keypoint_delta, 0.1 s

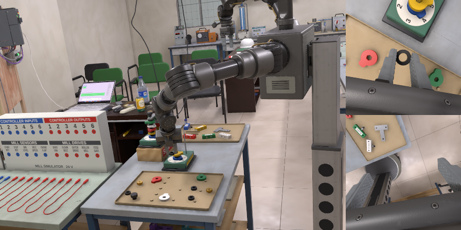R 298 258 2226, 0 100 0, 46 0 89, 110. L -79 616 1570, 1 90 44, 100 1 -3, 23. Base. Camera 746, -3 27 96, 99 12 0

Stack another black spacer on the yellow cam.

R500500501 L500471542496499497525500501 B500500500
